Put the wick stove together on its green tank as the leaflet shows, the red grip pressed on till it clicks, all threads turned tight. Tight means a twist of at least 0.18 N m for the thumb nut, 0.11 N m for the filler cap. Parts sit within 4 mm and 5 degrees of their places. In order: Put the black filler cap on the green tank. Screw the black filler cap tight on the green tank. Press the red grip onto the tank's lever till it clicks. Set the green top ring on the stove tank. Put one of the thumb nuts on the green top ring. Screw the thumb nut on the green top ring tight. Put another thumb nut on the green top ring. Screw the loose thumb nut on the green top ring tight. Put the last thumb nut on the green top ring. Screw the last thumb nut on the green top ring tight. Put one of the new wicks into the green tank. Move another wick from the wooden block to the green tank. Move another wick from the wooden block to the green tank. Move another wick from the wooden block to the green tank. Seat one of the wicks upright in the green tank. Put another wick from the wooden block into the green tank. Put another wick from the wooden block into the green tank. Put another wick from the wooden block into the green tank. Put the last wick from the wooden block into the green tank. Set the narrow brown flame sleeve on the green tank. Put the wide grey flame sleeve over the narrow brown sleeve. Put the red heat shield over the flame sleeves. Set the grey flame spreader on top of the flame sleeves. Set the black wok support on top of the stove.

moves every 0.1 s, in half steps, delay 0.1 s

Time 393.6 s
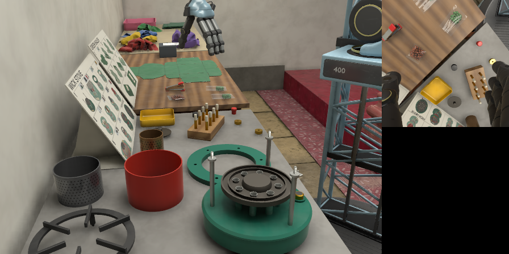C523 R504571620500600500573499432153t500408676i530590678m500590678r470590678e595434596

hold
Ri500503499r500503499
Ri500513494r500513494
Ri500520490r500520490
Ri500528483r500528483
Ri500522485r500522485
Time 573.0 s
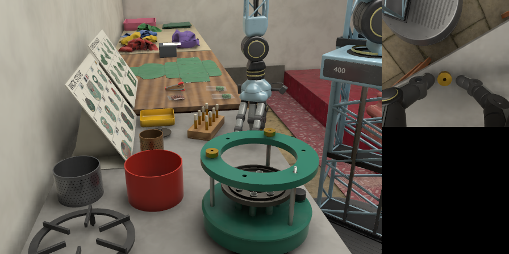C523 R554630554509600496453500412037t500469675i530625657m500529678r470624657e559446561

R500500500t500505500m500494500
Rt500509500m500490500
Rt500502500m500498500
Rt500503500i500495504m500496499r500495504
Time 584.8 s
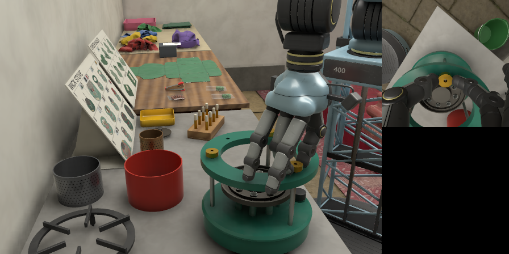C523 R546586410500600498417499444020t500477675i530604672m500521678r470595676e595441485

R502498500500600500500
R502498498500598498500i500496502
R500498498500598498500
R500498498500598500500
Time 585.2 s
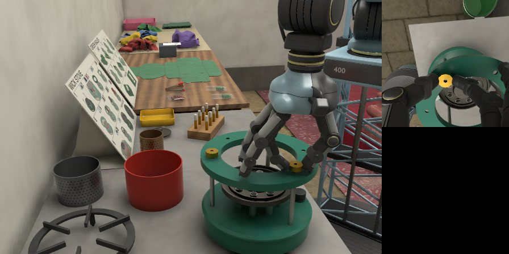C523 R546586410499600499401500513020t500477675i530598675m500521678r470594676e603441479

R500498500500600500500
R500498500500600500500
R500500500500600500500
R500500500500598500500
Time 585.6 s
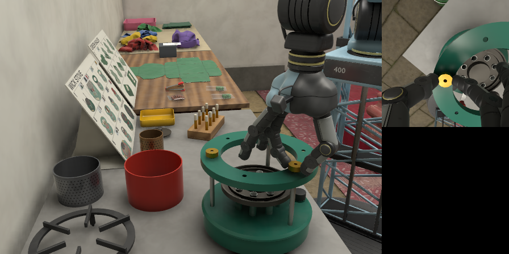C523 R546586410499600499434500575020t500477675i530596676m500521677r470594676e610442474

R500500500500598500500
R500500500500600500500
R500500500500596500500t500506498m500491497
R500500500500586500500t500501500m500499500
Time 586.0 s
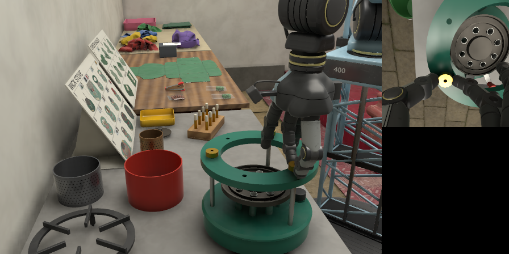C523 R546586410499600500499500600020t500477675i530596676m500520677r470594676e618445468

R500498500500564500500t500499500m500501500
R500500500500532500500
Rt500499500m500500499
Rm500501500
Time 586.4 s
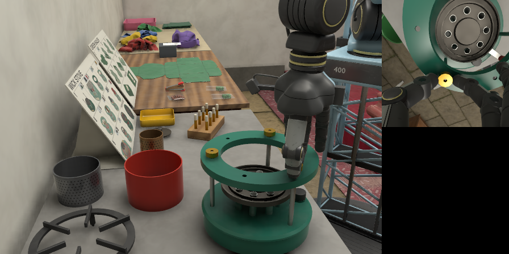C523 R546586410499600501544500590024t500475676i530596676m500522678r470594676e623447464

Rt500495500m500504500
Rm500505500
Ri500502499m500504500r500502499
Ri500515492r500515492
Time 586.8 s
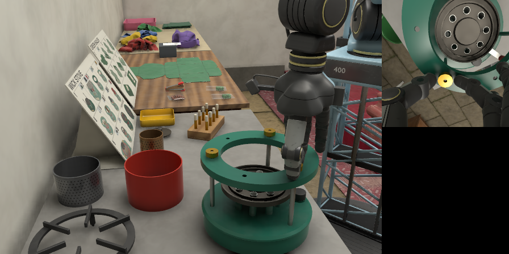C523 R546586410499600501543500590032t500472676i530596676m500526678r470594676e623447464

R500498500500494500500i500517490r500520489
R500494500500478500500i500516490r500520488
R500490502500454500500i500512491r500516489
R500490502500428500500t500499500i500512491r500511491
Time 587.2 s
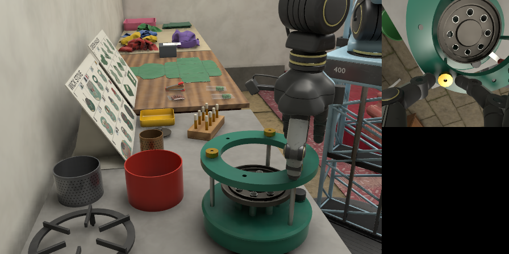C523 R546585410499600501534500594034t500470676i530614666m500527678r470615665e622447465

R500492502500412500500i500509493r500507494
R500496500500406500500
R500498500500404500500i500502498
R500498500500404500500
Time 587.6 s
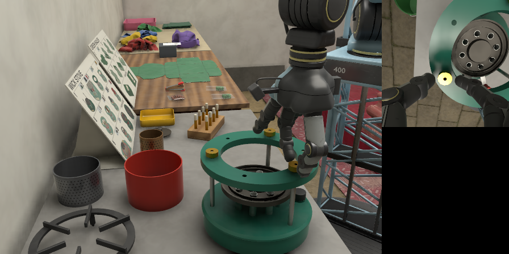C523 R546584410499600500472499596035t500470676i530623658m500527678r470624658e617444470

R500498502500404500500i500503498
R500498502500404500500
R500498500500404500500i500502498
R500498500500404500500
